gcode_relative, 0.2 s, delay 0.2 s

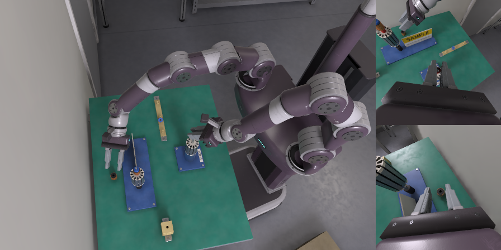R 679 -94 75, 38 65 -66, 86 -51 1, 36. L 381 -47 212, 45 -54 -72, -77 -64 0, 14. Base. Camera 696 417 1225, -26 -43 -86, -91 40 8

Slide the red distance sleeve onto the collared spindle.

T1 G91 G1 X2.7 Y3.3 Z-6.1
T2 G91 G1 X0.1 Y-0.3 Z-7.8 A0.0 B0.0 C0.0 S0.0
